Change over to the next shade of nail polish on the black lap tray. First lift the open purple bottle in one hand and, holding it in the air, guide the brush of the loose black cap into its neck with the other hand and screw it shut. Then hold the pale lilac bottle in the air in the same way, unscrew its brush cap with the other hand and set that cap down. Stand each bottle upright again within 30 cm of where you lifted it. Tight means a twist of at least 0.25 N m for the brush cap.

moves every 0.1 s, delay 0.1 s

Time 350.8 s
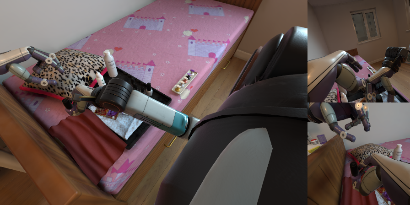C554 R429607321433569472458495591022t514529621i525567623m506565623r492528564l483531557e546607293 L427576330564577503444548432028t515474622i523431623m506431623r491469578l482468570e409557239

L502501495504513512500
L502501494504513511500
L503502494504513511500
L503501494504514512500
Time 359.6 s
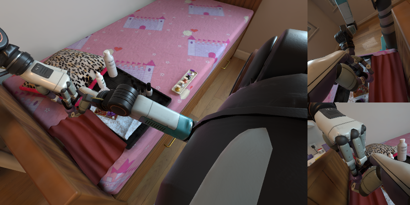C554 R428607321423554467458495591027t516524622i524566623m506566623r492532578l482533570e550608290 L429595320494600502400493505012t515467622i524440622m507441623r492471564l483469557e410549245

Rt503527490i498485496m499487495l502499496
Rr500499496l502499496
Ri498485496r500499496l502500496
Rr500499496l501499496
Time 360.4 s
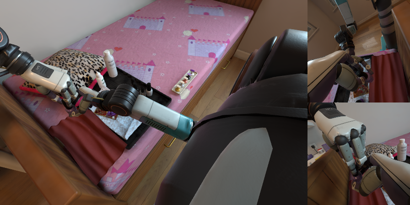C554 R428607321423554467458495591023t515527622i524565623m506565622r492529570l484530561e551607290 L429595320494600502400494505012t515467622i524440622m507441623r492471564l483469557e410549245

Rr500499496
hold
Rr500500496l500501499
hold
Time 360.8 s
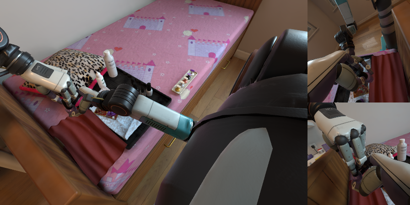C554 R428607321423554467458495591023t515527622i524565623m506565622r492528567l483530558e551607290 L429595320494600502400494505012t515467622i524440622m507441623r492471564l483469557e410549245

hold
L500500500502485501500e489503485
L500500500503469501500
R500499499 L500499499503464500500
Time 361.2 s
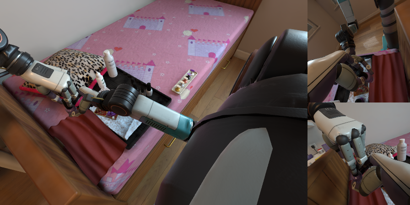C554 R428607321423554467458496591023t515527622i524565623m506566622r492528565l483531557e551607289 L429595320493600502400493496012t515467622i524440622m507441623r492471564l483469557e408550242

L500499500504464500500
L500500500504464500500
R501499499 L500499499504465500500e487504473
R501499499 L501499500503465501500
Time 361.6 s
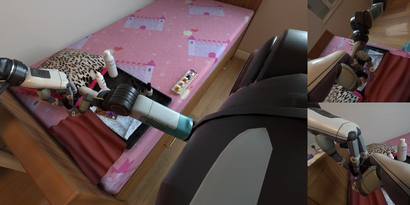C554 R428607321423554467458495591023t515527622i524565623m506565622r492528565l483531557e551607290 L429595321491600502417494444012t515468622i524440622m507441623r492471564l483469557e401555229

L501499501503464501500t502480492m498514493
L500500501504464500500
L500500500504465500500
L500499499503465501500
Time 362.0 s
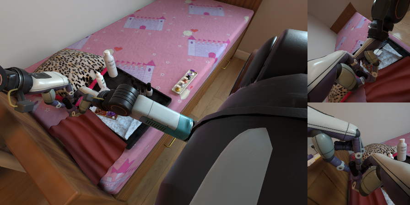C554 R428607321423554467458495591023t516527621i524565623m506566622r492528565l483531557e551607290 L429595321489599502458497409012t515468622i524440622m505442623r492471564l483469557e398556221

L500500500503464501500
L500500501503464501500
L500499500503464501500
L500499500504464501500
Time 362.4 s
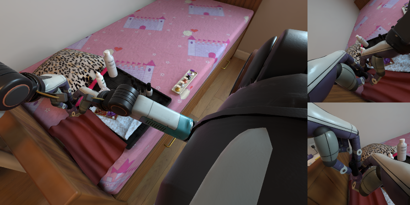C554 R428607321423554467458495591023t515527621i524565623m506566622r492528565l483531557e551607290 L429595321488599500512501401011t515468622i524440622m505443622r492471564l483469557e401561223

L500500501503464501500
L500500501503465501500
L501499501503467501500e519505524
L500499500501479501500
